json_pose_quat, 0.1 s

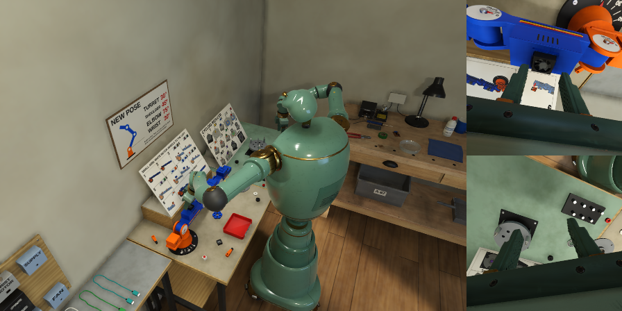R 436 -240 248, 1 1 -100, -89 45 0, 65. L 279 514 196, 31 17 -94, -47 88 0, 46. Base. Camera -744 947 1354, 65 -45 -62, -57 -82 -1
{"right": {"position": [0.436, -0.240, 0.248], "rotation": [0.005, -0.523, 0.852, 0.003], "gripper": 0.065}, "left": {"position": [0.279, 0.514, 0.196], "rotation": [0.172, -0.238, 0.955, 0.044], "gripper": 0.046}, "base": [0.000, 0.000, 0.000]}

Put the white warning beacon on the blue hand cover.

{"left": {"position": [0.256, 0.531, 0.213], "rotation": [0.157, -0.230, 0.960, 0.042]}}
